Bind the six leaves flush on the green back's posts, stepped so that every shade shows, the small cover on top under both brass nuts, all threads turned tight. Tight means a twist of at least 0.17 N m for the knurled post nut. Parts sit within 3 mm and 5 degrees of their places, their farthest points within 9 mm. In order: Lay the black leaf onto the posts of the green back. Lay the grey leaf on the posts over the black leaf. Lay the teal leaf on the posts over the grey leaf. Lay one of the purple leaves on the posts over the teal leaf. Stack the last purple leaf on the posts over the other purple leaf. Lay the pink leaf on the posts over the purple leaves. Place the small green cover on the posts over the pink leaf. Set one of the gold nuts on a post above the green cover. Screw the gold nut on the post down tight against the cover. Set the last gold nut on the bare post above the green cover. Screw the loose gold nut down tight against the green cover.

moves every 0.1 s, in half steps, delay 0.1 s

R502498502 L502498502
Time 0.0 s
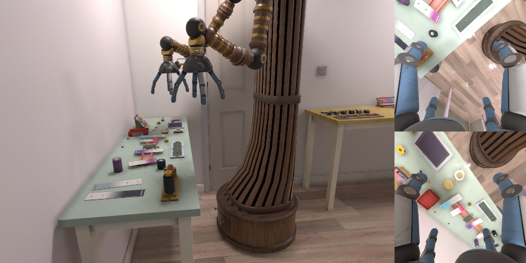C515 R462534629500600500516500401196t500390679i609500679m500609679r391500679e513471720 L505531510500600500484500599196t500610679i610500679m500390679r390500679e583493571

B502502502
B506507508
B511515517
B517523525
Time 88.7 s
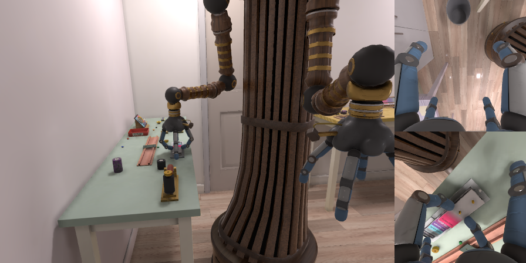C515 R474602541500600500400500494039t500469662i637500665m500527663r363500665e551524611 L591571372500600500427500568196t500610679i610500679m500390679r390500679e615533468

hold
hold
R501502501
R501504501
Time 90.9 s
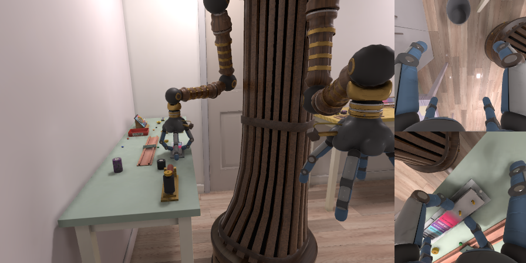C515 R474603541500600500400500494042t500467663i637500665m500529663r363500665e551524611 L591571372500600500427500568196t500610679i610500679m500390679r390500679e615533468

Ri505500496m500506501r496500497
Rt500501500i506500495r494500495
Rt500501499i506500495r495500496
Ri505500496m500501500r492500493
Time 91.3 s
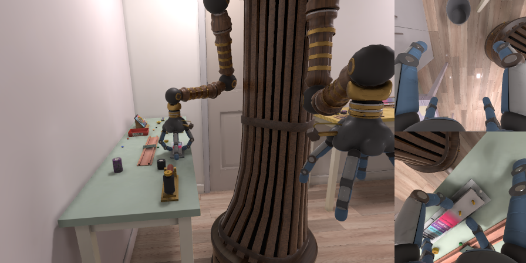C515 R474603541500600500400500494049t500466664i643500660m500534664r360500663e551524611 L591571372500600500427500568196t500610679i610500679m500390679r390500679e615533468

R501496501r495500496
R501488501r498500498
R499476504500504500500e496498504
R491464508500510500500r498500498
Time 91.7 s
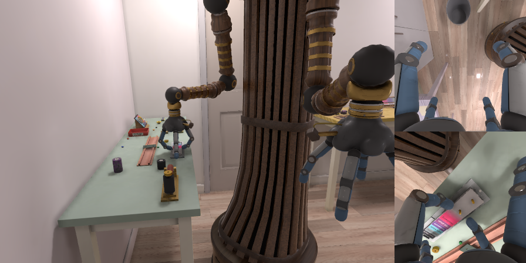C515 R474600542500600500400500495048t500466663i646500658m500534664r357500660e551523611 L591571372500600500427500568196t500610679i610500679m500390679r390500679e615532468

R482462513500520500500
R466470520500534500500r496500496
R455482525500546500500
R447492532500556500500
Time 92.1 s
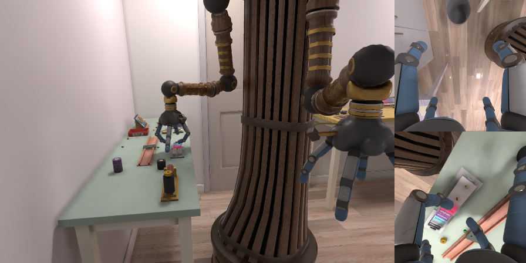C515 R468594545500600500401500515049t500466663i646500658m500534664r357500660e552525608 L591571372500600500427500568196t500610679i610500679m500390679r390500679e615532468

R442498535500560500500r496500496
R442500535500562500500
R442500535500562500500
R442500535501562501500r497500497
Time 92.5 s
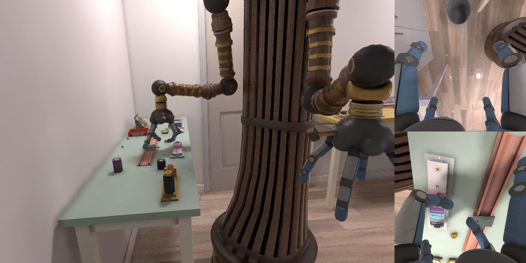C515 R455594552501600500419501558049t500466663i646500658m500534664r357500660e550529597 L591571372500600500427500568196t500610679i610500679m500390679r390500679e615532468

R442500535501562501500
R442500535501560501500
R446504534501558501500
R452514531501552501500r497500497
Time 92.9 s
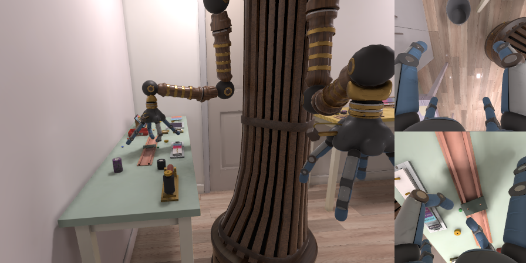C515 R441594560501600500460500592049t500466663i646500658m500534664r358500661e542532583 L591571372500600500427500568196t500610679i610500679m500390679r390500679e615532468

R462526524501540501500
R474534517501526501500
R487532510500514503500r497500497
R496522504
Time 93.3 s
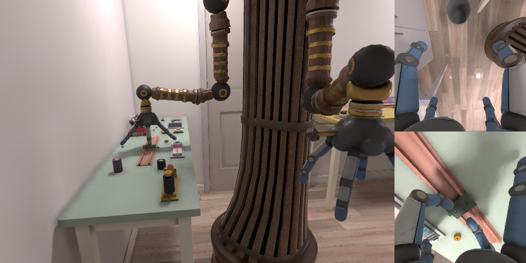C515 R434601564500600500482500598049t500466663i646500658m500534664r359500662e537533579 L591571372500600500427500568196t500610679i610500679m500390679r390500679e615532468

R500512500r497500497
R503504500500500500500r497500497
Rr497500497
Rr494500494
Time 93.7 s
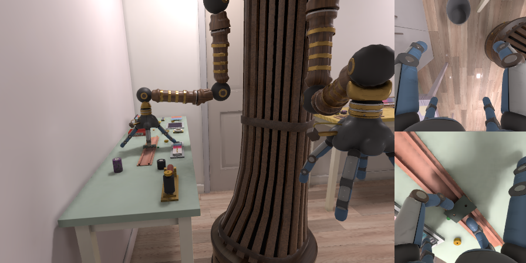C515 R434603564500600500482500598049t500466663i646500658m500534664r361500664e537533579 L591571372500600500427500568196t500610679i610500679m500390679r390500679e615532468

hold
R501502501t500504500m500495499
R500510503
R500510503500502500500
R499504501m500495500
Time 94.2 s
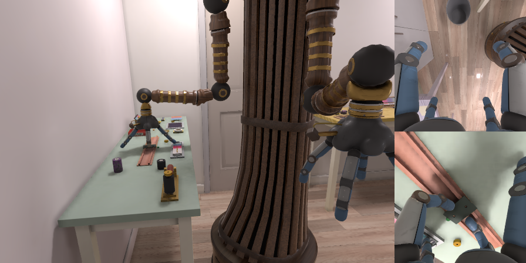C515 R434605564500600500483500599041t500470663i646500658m500530663r360500663e537533579 L591571372500600500427500568196t500610679i610500679m500390679r390500679e615532468

Rt500496501m500499500
Rt500498499i499500501m500497498r495500496
Rt500500499i495500504r499500499
Rt500504498i493500506m500495498r502500502
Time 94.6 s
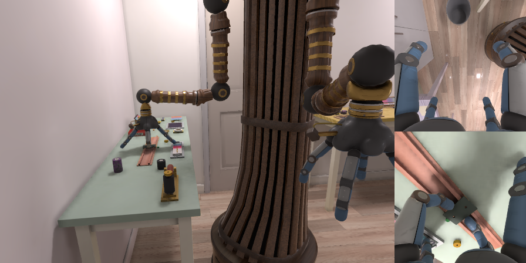C515 R434605564500600500483500599041t500468663i644500659m500528662r359500662e537533578 L591571372500600500427500568196t500610679i610500679m500390679r390500679e615532468

Ri493500506r504500503
Ri492500506r503500503
Rt500502499i495500504r503500502
R501498501r503500502
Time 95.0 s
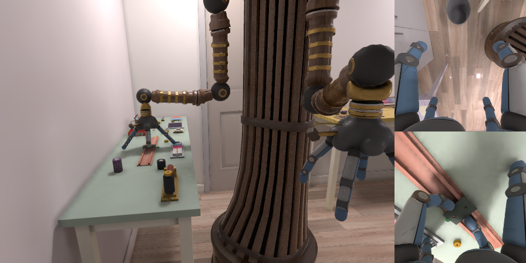C515 R434605564500600500483500599039t500469663i636500666m500527662r361500664e537533578 L591571372500600500427500568196t500610679i610500679m500390679r390500679e615532468

R501494501i499500501r502500501
R503486500499498501500t500501499i502500499m500497498r499500499
R509480494499490501500i503500498r496500497
R521474487500480500500i503500497m500497499
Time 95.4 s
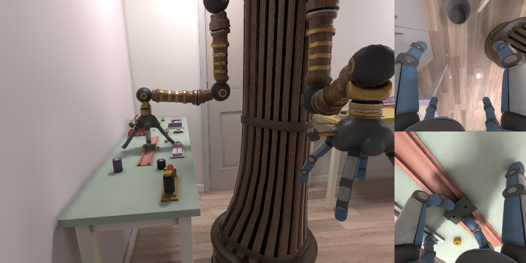C515 R435602564500600500480500598039t500468663i636500666m500527662r367500669e538533579 L591571372500600500427500568196t500610679i610500679m500390679r390500679e615532468

R535468479500466500500i503500497r494500495e521496530
R547470471500452500500i502500498r495500496
R557482464500444500500i498500501
R561492459500440500500r495500496
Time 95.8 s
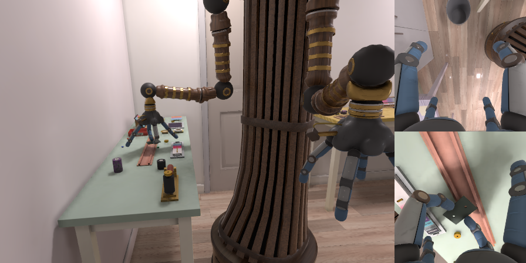C515 R444596557500600500448500585039t500468663i638500664m500527663r364500666e544532587 L591571372500600500427500568196t500610679i610500679m500390679r390500679e615533468

R561498459500438500500t500501500
R561500459499438499500
R561500459499438499500i501500500r496500497
R561500459499438499500
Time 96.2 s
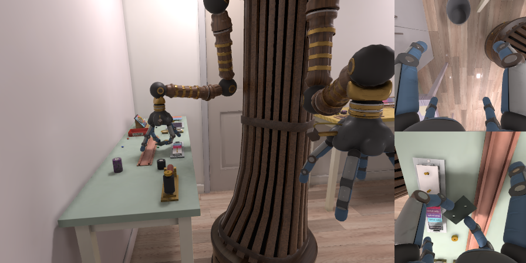C515 R458596548499600501414499551039t500468663i636500666m500526663r363500665e550529597 L591571372500600500427500568196t500610679i610500679m500390679r390500679e615532468

R561500459499438499500
R558500462499442499500
R551502466499448499500i501500499e491488537
R541506473499458499500
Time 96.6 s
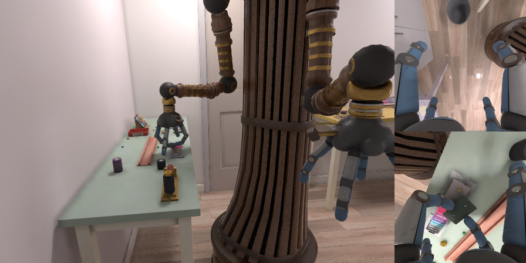C515 R470596539500600500400500508039t500468663i637500665m500526663r360500663e550526606 L591571372500600500427500568196t500610679i610500679m500390679r390500679e615532468

R527510482499472499500
R514510492499486499500i499500500
R506506497
R503504500
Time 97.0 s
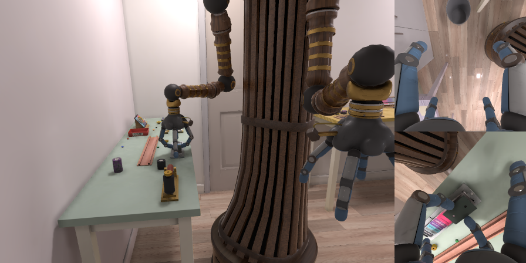C515 R474598536500600500400500494039t500468663i636500665m500526663r360500663e549525609 L591571372500600500427500568196t500610679i610500679m500390679r390500679e615532468

hold
hold
R500498503
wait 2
R497500500
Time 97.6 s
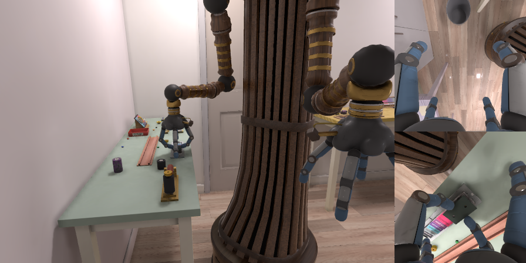C515 R474599536500600500400500494039t500468663i636500665m500526663r360500663e549525609 L591571372500600500427500568196t500610679i610500679m500390679r390500679e615532468

R497500500500498500500i501500500
hold
R501502501r499500499
R500504503
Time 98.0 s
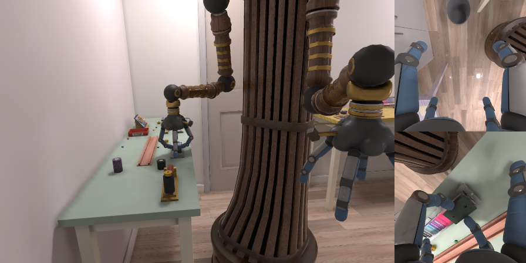C515 R474599536500600500400500493039t500468663i637500665m500526663r360500663e549525608 L591571372500600500427500568196t500610679i610500679m500390679r390500679e615532468

R501504501
R503502500
R503504500
R501510501
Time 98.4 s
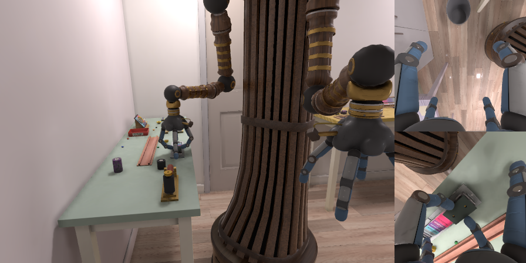C515 R474600536500600500400500493039t500468663i637500665m500526663r361500664e549525608 L591571372500600500427500568196t500610679i610500679m500390679r390500679e615532468

R500512503
R500510503
R500506503
R500504500
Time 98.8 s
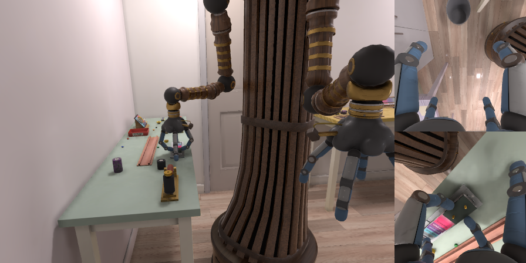C515 R474602536500600500400500493039t500468663i637500665m500526662r362500664e549525608 L591571372500600500427500568196t500610679i610500679m500390679r390500679e615532468

hold
R503502500
hold
R503502503
R501500504
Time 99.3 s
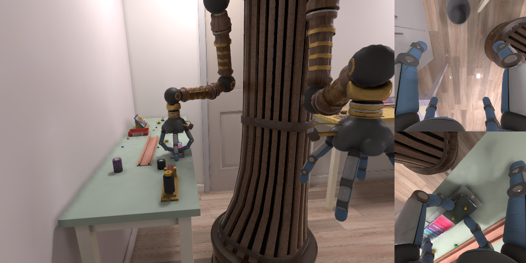C515 R474602536500600500400500493039t500468663i637500665m500526663r362500664e549525608 L591571372500600500427500568196t500610679i610500679m500390679r390500679e615532468

R500500503
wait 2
Rm500499499r498500498
Rt500501500r499500499
Rt500499500m500501500r499500500
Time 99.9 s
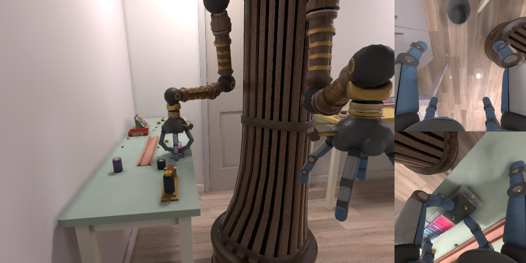C515 R474602536500600500400500493039t500468663i637500665m500527663r362500665e549525608 L591571372500600500427500568196t500610679i610500679m500390679r390500679e615532468

Rt500498500m500501500
Rt500497500m500502500
Rt500497502i502500499m500506500r498500498
Rt500499501i505500496m500506501r495500496
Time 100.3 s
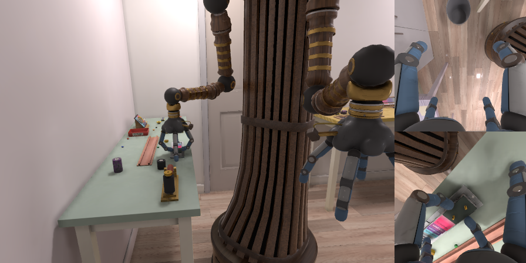C515 R474602536500600500400500493043t500466663i637500665m500528663r362500664e549525608 L591571372500600500427500568196t500610679i610500679m500390679r390500679e615532468

Ri506500495m500505501r494500495
R500498503t500501499i506500495r495500495
R499490513500496500500i504500496r497500497
R498480527500490500500i503500497r497500498
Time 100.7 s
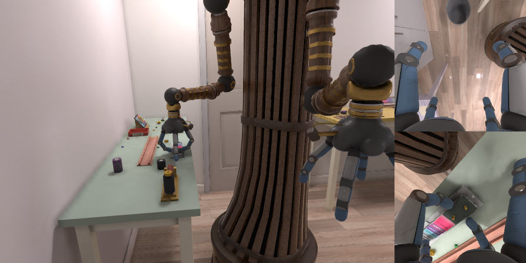C515 R474602536500600500400500493049t500465664i644500659m500534663r357500659e549525609 L591571372500600500427500568196t500610679i610500679m500390679r390500679e615532468

R495466552500480500500
R492458578500470500500i505500496
R491468599500464500500e509464572
R489484612500460500500i504500497e507454581
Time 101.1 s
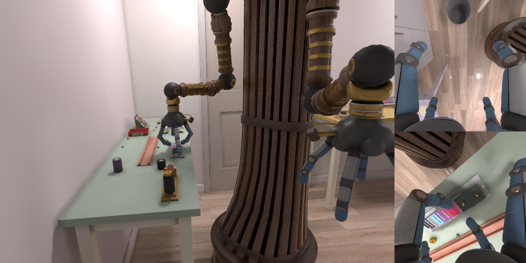C515 R473595550500600500403500475049t500466663i644500659m500534663r354500657e551519620 L591571372500600500427500568196t500610679i610500679m500390679r390500679e615532468

R487494617500456500500
R487498617500456500500
R488500616500456500500
R488498616500458500500
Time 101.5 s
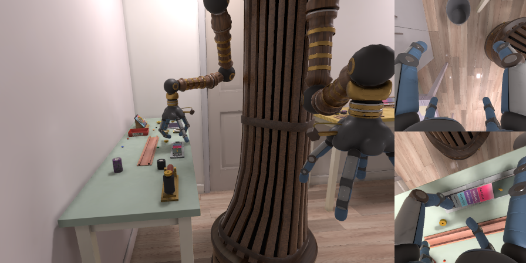C515 R470593575501600500417500444049t500466663i646500658m500534663r354500657e552507638 L591571372500600500427500568196t500610679i610500679m500390679r390500679e615532468

R488498616500458500500e494428579
R487500617499456501500e494426574
R487500617500456503500e520454537
R488498616501458501500e548492495
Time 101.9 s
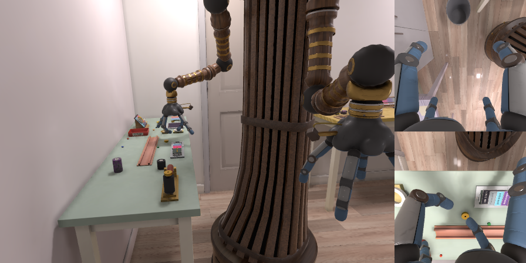C515 R466594601501600500441500419049t500466663i645500658m500534663r354500658e553493652 L591571372500600500427500568196t500610679i610500679m500390679r390500679e615532468

R489498614501458501500e545504483
R491498613501456501500e537510480
R491500616501456501500e521502490
R488500616500456500500e507498499
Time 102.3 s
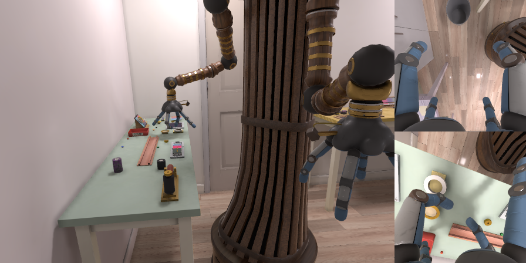C515 R464593624500600500467500406049t500466663i645500658m500534663r354500658e560494649 L591571372500600500427500568196t500610679i610500679m500390679r390500679e615532468

R488500616501456501500e501504496
R488500613501458501500e494500503
R488498613501458501500e486498506
R488498616501456501500e482498507
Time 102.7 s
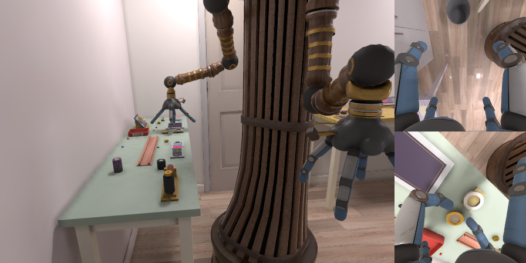C515 R460593653501600499504499400049t500466663i645500658m500534663r354500658e559493650 L591571372500600500427500568196t500610679i610500679m500390679r390500679e615532468

R489500614503456500500e476494513
R489498614504456501500e469492517
R489498614501456501500e465490518
R489500614501456501500e456478527
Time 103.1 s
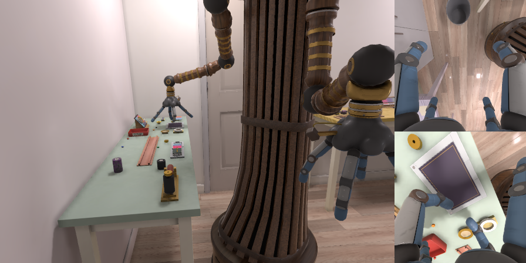C515 R458593679501600499538499407049t500466663i645500658m500534663r354500658e552491654 L591571372500600500427500568196t500610679i610500679m500390679r390500679e615533468

R488500613503456503500e447466535
R488500613504458501500e442462535
R490508603503460500500e436472527
R491518590503466500500
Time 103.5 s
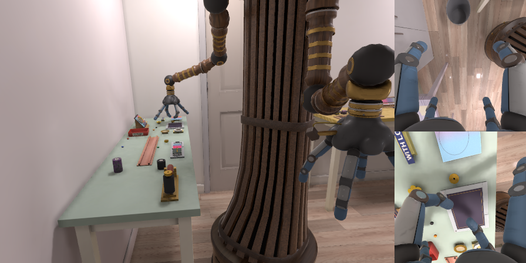C515 R455594701500600499563499422049t500466663i645500658m500534663r354500658e542485660 L591571372500600500427500568196t500610679i610500679m500390679r390500679e615532468

R494528562504476501500
R498534538504484501500
R501530516
R501518504
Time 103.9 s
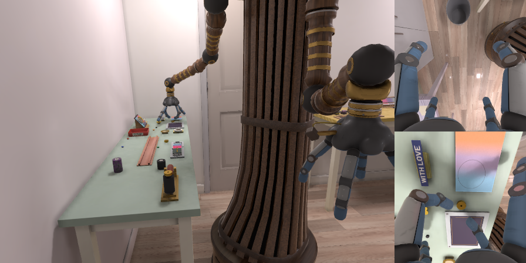C515 R453600716500600499577499437049t500466663i645500658m500534663r354500658e529483662 L591571372500600500427500568196t500610679i610500679m500390679r390500679e615532468

hold
R501502499
R501500499500500500500
hold
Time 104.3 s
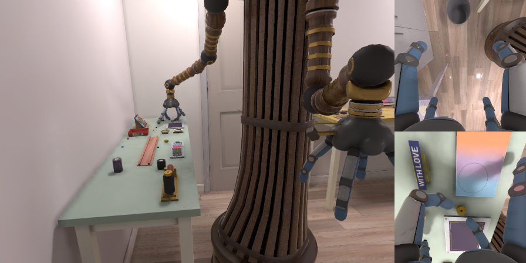C515 R453603717500600500578500437049t500466663i645500658m500534663r354500658e527484661 L591571372500600500427500568196t500610679i610500679m500390679r390500679e615532468

Rt500502499m500498499
R504500499t500505499m500495499
R507502499
R507508499t500503500m500495500
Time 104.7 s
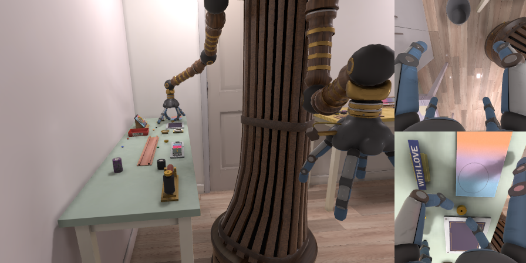C515 R453603717500600500578500437043t500469663i645500658m500531663r354500658e527484661 L591571372500600500427500568196t500610679i610500679m500390679r390500679e615532468

R504510499m500495500e491494503
R501512499e487488507
R500510500t500504500m500497500e487488507
R501506499t500504498i499500500m500496497r501500501e490494504
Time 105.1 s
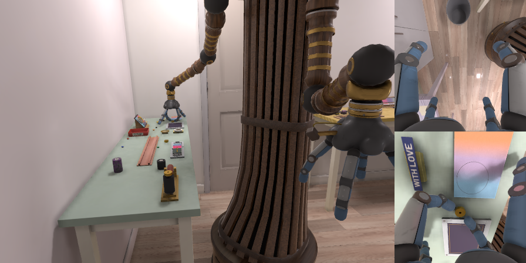C515 R454606716500600500578500437036t500471663i645500658m500526663r354500658e525483662 L591571372500600500427500568196t500610679i610500679m500390679r390500679e615533468

Rt500501500i501500499m500499500r500499500
Rt500501499i501500499m500498499r501500500
Rt500505497i500500499m500492496r503500502
Rt500500501i503500497m500500501r499500499
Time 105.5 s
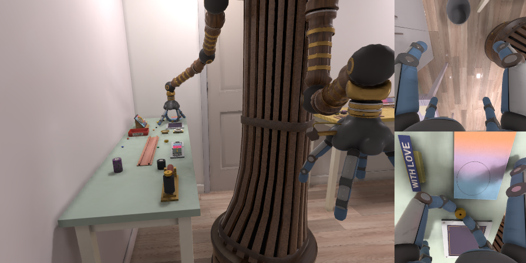C515 R454606717500600500578500437030t500474662i643500660m500523662r355500659e525482662 L591571372500600500427500568196t500610679i610500679m500390679r390500679e615532468

Rt500503499i501500499m500495498r502500502
R501498499t500499502m500505503r498500499
Ri503500497
Ri505500496
